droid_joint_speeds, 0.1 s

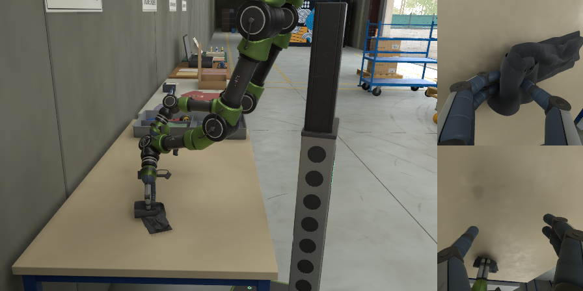R joints -7 16 74 35 -66 141, 578 -77 927, -16 17 -97, -72 -69 0, 110, tips 0 -64 145, 12 63 147, -12 63 147. L joints -11 15 58 -47 -106 -57, 475 255 847, -10 27 -96, -35 89 29, 32, tips 0 25 146, 12 -24 147, -12 -24 147. Torso joints 788. Base. Camera -188 1463 1556, 29 -90 -32, -95 -31 2

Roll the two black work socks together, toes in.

[0.00, 0.00, 0.00, 0.00, 0.00, 0.00, 0.13, 0.000, 0.000, 0.000, 0.000, 0.000, 0.000, 0.000, 0.000, 0.000, -0.02, 0.05, -0.13, -0.09, -0.04, 0.05, 0.92, 0.000, -0.033, 0.001, 0.000, 0.033, 0.001, 0.000, 0.032, 0.001, 0.000, 0.000, 0.000, 0.00]
